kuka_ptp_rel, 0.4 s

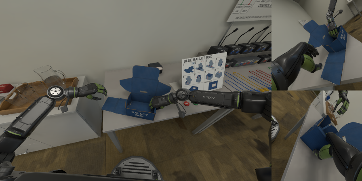R joints 88 46 -116 101 -62 27 115, 453 -105 27, 19 9 -98, -4 100 9, 3, tips 15 40 122, 21 59 125, 5 57 125, -12 56 121, -27 59 108. L joints 13 57 -11 104 114 -53 -64, 462 240 129, 32 -44 -84, -33 78 -53, 33, tips 15 -21 124, 21 -69 125, 4 -69 125, -12 -69 122, -28 -75 110. Torso joints 363. Base. Head 3 46. Camera 102 6 572, 69 4 -72, 6 -100 0

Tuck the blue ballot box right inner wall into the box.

R: PTP_REL {A1 -0.04, A2 -0.02, A3 0.02, A4 -0.05, A5 0.02, A6 0.01, A7 -0.03}
R: GRIP(0.0)
R: SET_thumb({thumb_x -1.3, thumb_y 0.0, thumb_z 0.0})
R: SET_index({index_x 0.7, index_y -2.0, index_z -2.0})
L: PTP_REL {A1 2.80, A2 5.44, A3 -10.83, A4 10.47, A5 -25.79, A6 16.22, A7 34.88}
L: GRIP(21.5)
L: SET_thumb({thumb_x 0.1, thumb_y -4.3, thumb_z 0.0})
L: SET_index({index_x 0.0, index_y 6.7, index_z 0.0})
L: SET_middle({middle_x 0.0, middle_y 6.2, middle_z 0.0})
L: SET_ring({ring_x 0.0, ring_y 7.7, ring_z 0.0})
L: SET_little({little_x -0.1, little_y 5.6, little_z 0.0})
